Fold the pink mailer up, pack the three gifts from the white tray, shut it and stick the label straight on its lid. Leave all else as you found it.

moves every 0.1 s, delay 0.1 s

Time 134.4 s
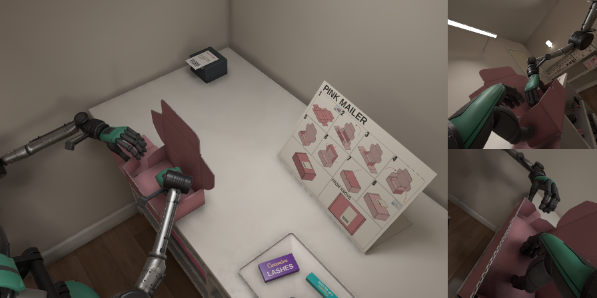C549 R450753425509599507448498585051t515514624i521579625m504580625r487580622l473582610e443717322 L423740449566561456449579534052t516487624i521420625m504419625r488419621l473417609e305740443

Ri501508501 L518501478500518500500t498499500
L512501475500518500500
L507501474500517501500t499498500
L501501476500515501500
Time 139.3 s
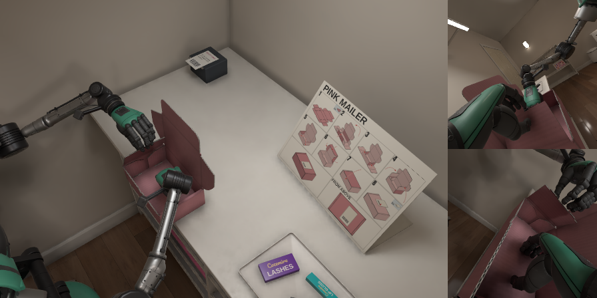C549 R450753425508599508447498585053t515513625i521581626m504580625r487580622l473582610e442717322 L432723443542579455447561558028t516474623i521431624m504429625r488431622l472428610e326724457

Ri501503500 L515521484502500503500t499509502
Rt501503500i500499500m500499500 L511519489502500502500t499508501
Rt501508499i500496500m500498500 L507514495
Rt501513498i500493499m500496499 L504508499t500504500
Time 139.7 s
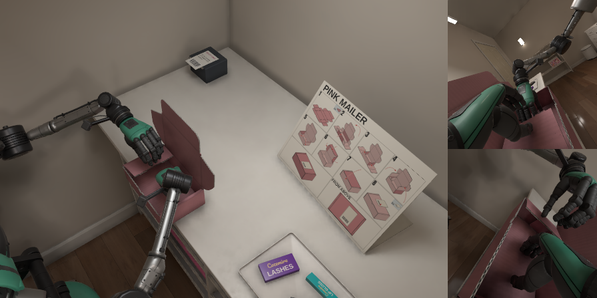C549 R450753425509599507448498585052t515513625i521581625m504579625r487580622l473582610e442716322 L436730437539582457445558560039t515482625i521428625m504428625r488427622l472424609e328725455

Rm500497499
Rt501511499m500499500 Lt500501500
Rt501508499i500494500m500501500 L502502501
Rt501506499i500495500 Lt500499500
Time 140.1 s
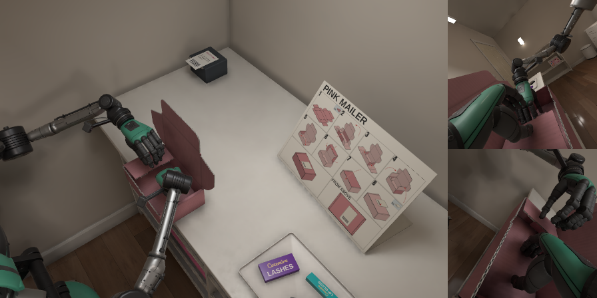C549 R450753425509599507448498585051t514514624i521582625m504577625r487580622l473582610e442717322 L436730437539581457445558560039t515482625i521428625m504428625r488427622l472424609e328725455

Rt501505500m500502500
Rt501504500i500496500 Lt500498500
hold
Rt501505500 Lt500499500
Rt501507500 Lt500499500
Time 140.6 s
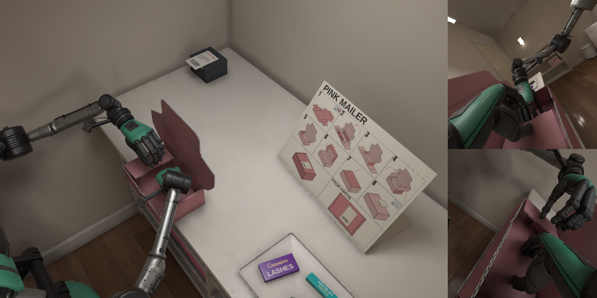C549 R450753425509599507448498585053t514512624i520581625m504579625r487580622l473582610e442717322 L436730437539581457445558560037t515480625i521428625m504428625r488427622l472424609e328725455

L501500502499499500500
L499496505499498499500t500499500
Ri501495500 L495492511498498499500
Rt501507500m500499500 L489489518497497498500
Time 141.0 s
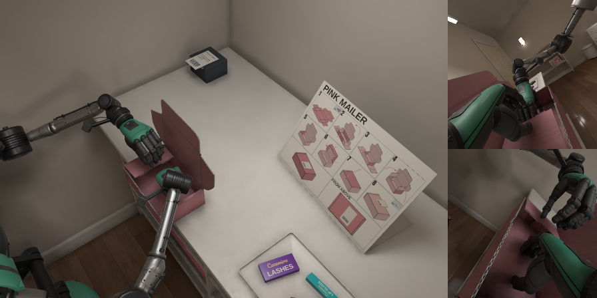C549 R450753425509599507448498585052t514513624i520582625m504579625r487580622l473582610e442717322 L436729438540581457445559559035t515478624i521428625m504428625r488427622l472424609e327725455

Rt501508500 L484489525
L480493530t500502500
Rt501507500 L479498532
L478502533499500500500
